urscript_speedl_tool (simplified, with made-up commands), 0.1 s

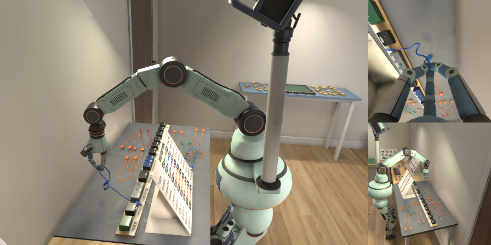R -333 672 999, 1 100 0, -64 1 77, 0, tips 0 -5 149, 6 4 147, -5 4 149. Base. Camera 843, 2 41 91, 100 -4 0

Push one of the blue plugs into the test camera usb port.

speedl(in_tool([0.012, -0.001, -0.016, 0.00, 0.00, 0.00]), a=5)
rq_move(245)
set_thumb([0.000, 0.000, 0.000])
set_index([0.000, 0.000, 0.000])
set_middle([0.000, 0.000, 0.000])
set_base([0.000, 0.000, 0.00])
